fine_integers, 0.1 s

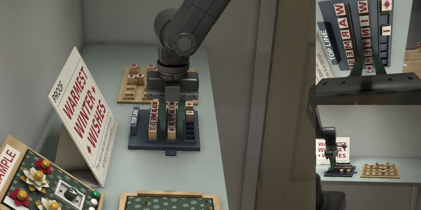R 505 32 41, 0 0 -100, -100 0 0, 27. Base. Camera 501 1077 597, 3 -90 -44, -100 -4 1
50546,3216,4109,-22212,22169,-9,2695,0,0,0

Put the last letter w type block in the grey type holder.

50548,3203,5483,-22209,22166,-1,3195,-6,-3,2
